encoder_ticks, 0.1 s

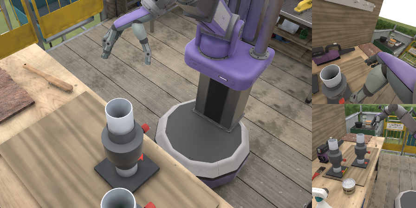R joints -10 131 141 -27 -95 69, 654 40 1274, 37 22 -90, 48 -88 -2, 93, tips 15 -10 122, 21 104 119, 4 105 123, -13 105 120, -29 101 99. Torso joints 546. Base. Camera 1076 483 1779, -51 -42 -75, -63 77 0
1929,3534,141,1743,968,2837,93,15,-10,122,21,104,119,4,105,123,-13,105,120,-29,101,99,546,0,0,2048

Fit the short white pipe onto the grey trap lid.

done
